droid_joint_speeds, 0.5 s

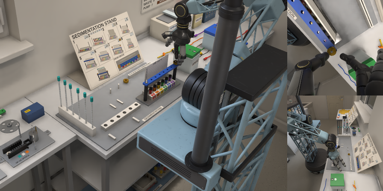R joints 94 60 68 110 -65 62 41, 485 -455 938, 0 1 -100, 79 -62 -1, 32, tips 0 -31 176, 30 124 157, 0 25 178, -30 122 160. Torso joints 543. Camera -420 968 1952, 49 -63 -60, -76 -65 6

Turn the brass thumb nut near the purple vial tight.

[-0.07, 0.00, 0.00, 0.02, 0.00, -0.01, 0.09, 0.79, 0.000, 0.000, 0.000, 0.000, 0.000, 0.000, 0.000, 0.000, 0.000, 0.000, 0.000, 0.000, -0.001]
